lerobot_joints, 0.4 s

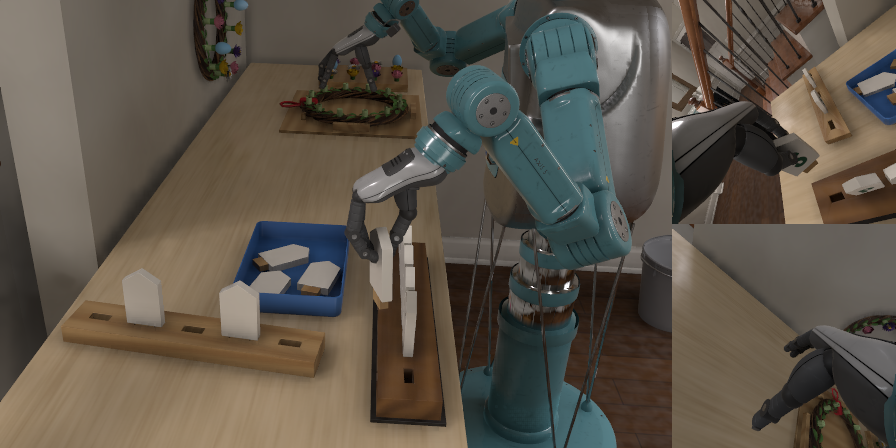R joints 54 38 -36 128 38 -107 51, 479 -197 203, 0 0 -100, 100 0 0, 96, tips 15 -12 123, 21 106 124, 4 106 125. L joints -10 49 69 112 59 -102 -5, 293 611 225, 0 0 -100, -94 -33 -1, 7, tips 15 -36 124, 22 -58 125, 3 -57 124. Torso joints 295. Base. Camera 205 1412 658, 16 -88 -45, -98 -19 2
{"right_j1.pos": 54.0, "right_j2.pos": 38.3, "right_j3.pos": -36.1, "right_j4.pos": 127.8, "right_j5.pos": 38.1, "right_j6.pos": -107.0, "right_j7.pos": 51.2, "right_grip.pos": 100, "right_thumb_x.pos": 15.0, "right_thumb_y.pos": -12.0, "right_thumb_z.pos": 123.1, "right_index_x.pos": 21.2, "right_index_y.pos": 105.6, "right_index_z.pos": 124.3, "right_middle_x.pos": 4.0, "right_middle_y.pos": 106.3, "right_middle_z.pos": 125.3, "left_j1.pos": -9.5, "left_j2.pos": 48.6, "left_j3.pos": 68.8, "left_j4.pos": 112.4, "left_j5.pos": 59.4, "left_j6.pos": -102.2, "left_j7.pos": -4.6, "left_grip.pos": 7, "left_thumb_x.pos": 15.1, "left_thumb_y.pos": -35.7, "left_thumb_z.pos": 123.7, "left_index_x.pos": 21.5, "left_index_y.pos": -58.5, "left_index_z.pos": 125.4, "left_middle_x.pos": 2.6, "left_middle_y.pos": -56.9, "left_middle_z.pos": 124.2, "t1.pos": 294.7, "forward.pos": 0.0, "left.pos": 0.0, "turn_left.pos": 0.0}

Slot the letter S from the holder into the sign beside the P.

{"right_j1.pos": 54.0, "right_j2.pos": 38.2, "right_j3.pos": -36.2, "right_j4.pos": 127.8, "right_j5.pos": 38.0, "right_j6.pos": -107.0, "right_j7.pos": 51.2, "right_grip.pos": 100, "right_thumb_x.pos": 15.0, "right_thumb_y.pos": -12.0, "right_thumb_z.pos": 123.1, "right_index_x.pos": 21.2, "right_index_y.pos": 105.6, "right_index_z.pos": 124.3, "right_middle_x.pos": 4.0, "right_middle_y.pos": 106.3, "right_middle_z.pos": 125.3, "left_j1.pos": -22.0, "left_j2.pos": 47.7, "left_j3.pos": 80.4, "left_j4.pos": 108.3, "left_j5.pos": 73.2, "left_j6.pos": -100.3, "left_j7.pos": -18.7, "left_grip.pos": 0, "left_thumb_x.pos": 17.1, "left_thumb_y.pos": -74.7, "left_thumb_z.pos": 101.7, "left_index_x.pos": 19.1, "left_index_y.pos": -35.1, "left_index_z.pos": 114.5, "left_middle_x.pos": 5.2, "left_middle_y.pos": -39.6, "left_middle_z.pos": 114.3, "t1.pos": 295.0, "forward.pos": 0.0, "left.pos": 0.2, "turn_left.pos": 0.0}
